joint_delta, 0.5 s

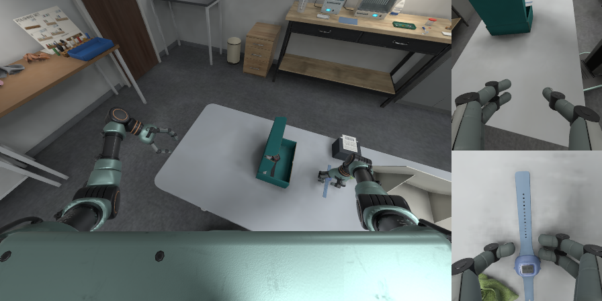R joints 22 35 35 36 -66 -93, 430 -575 1, 0 1 -100, 46 89 1, 32, tips 0 -25 130, 12 24 131, -12 24 131. L joints 26 24 71 66 -102 -20, 539 259 223, -1 -68 -73, -94 26 -23, 49, tips 0 34 146, 12 -33 147, -12 -32 147. Torso joints 822. Base. Head 0 57. Camera 124 -1 820, 54 0 -84, 0 -100 0

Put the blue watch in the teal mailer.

R506497487496508496492t500506500i500495500m500495499 L500500500500500500501t500500500i500500500m500500500 B500500500
